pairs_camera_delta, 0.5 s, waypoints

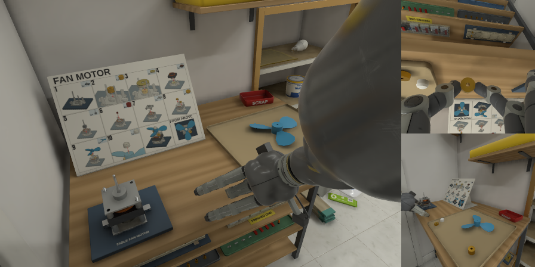R 101 130 594, -35 35 87, -85 26 -45, 20, tips 0 -24 176, 30 105 172, 0 19 178, -30 106 171. Base. Camera 488, -5 -84 -55

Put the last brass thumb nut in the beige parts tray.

position x=+5 y=-33 z=+22 rotation rx=-16.0 ry=-3.6 rz=-14.3 grip=-16 thumb thumb_x=+0 thumb_y=+12 thumb_z=-4 index index_x=+0 index_y=+3 index_z=-2 middle middle_x=+0 middle_y=-18 middle_z=-7 ring ring_x=+0 ring_y=-8 ring_z=+5 | base forward=+0 left=+0 turn_left=+0.0
